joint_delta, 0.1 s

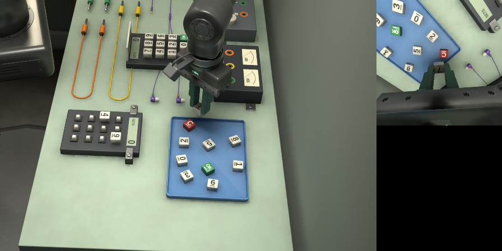R joints 34 50 85 0 45 -68, 454 -346 77, 0 0 -100, -56 83 0, 20. Torso joints 498. Camera 167 -1154 954, 21 64 -74, 97 -26 5

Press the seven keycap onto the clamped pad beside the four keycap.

R525459599500442650480
